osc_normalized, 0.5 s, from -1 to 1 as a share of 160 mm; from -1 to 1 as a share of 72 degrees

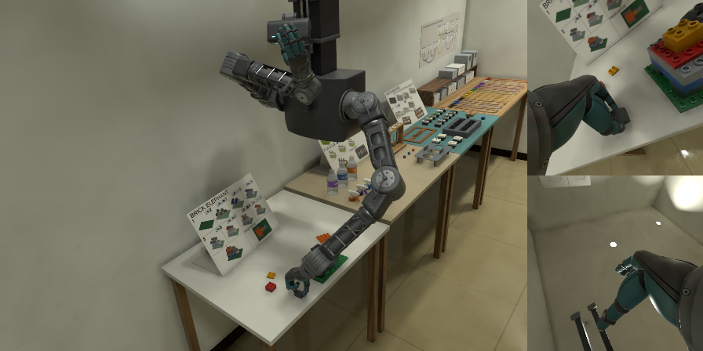R 396 159 1701, 11 -41 91, 63 73 25, 96, tips 15 -12 123, 21 106 124, 4 106 125, -13 107 122. L 482 218 782, -1 1 -100, -10 99 1, 16, tips 15 -24 125, 15 -67 126, 6 -44 74, -10 -40 66. Base. Camera 1350 999 1862, -62 -64 -44, -68 73 -11

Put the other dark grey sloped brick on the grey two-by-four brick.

[0.000, 0.000, 0.000, 0.000, 0.000, 0.000, -1.00, 0.000, 0.000, 0.000, 0.000, 0.000, 0.000, 0.000, 0.000, 0.000, 0.000, 0.000, 0.000, -0.020, -0.001, 0.283, 0.000, 0.000, -0.150, 0.99, 0.009, -0.086, -0.024, 0.009, 0.081, -0.028, -0.001, 0.000, -0.030, 0.000, 0.001, -0.031, 0.000, 0.000, 0.000]
